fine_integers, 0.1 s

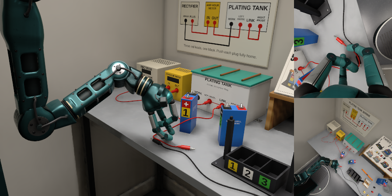R 385 -196 53, 22 -41 -88, -44 77 -47, 29, tips 0 29 106, 17 10 152, -17 10 152. Base. Camera -183 -644 437, 67 66 -35, 70 -71 0
38478,-19571,5306,-7548,28439,-7108,2899,0,2902,10597,1699,981,15210,-1710,987,15210,0,0,0

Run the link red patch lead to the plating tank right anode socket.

38483,-19548,5333,-7501,28423,-7086,2911,0,2884,10521,1685,989,15214,-1699,981,15164,-5,0,-2
